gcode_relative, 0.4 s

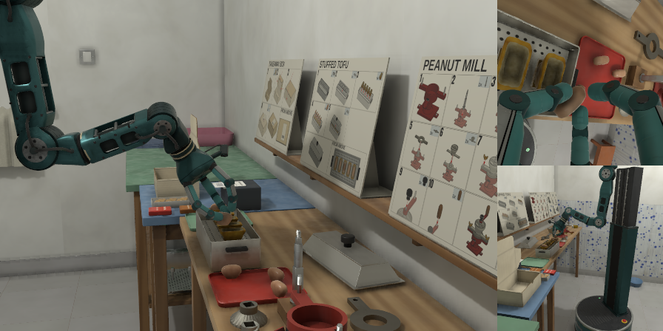R 366 -307 935, 16 -60 -78, -73 -60 31, 20, tips 0 -19 152, 16 9 152, -16 9 153. Base. Camera -483 -1101 1259, 75 64 -19, 65 -76 0

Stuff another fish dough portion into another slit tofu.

G91 G1 X42.0 Y39.8 Z3.9 A0.4 B0.1 C16.1 S18.2
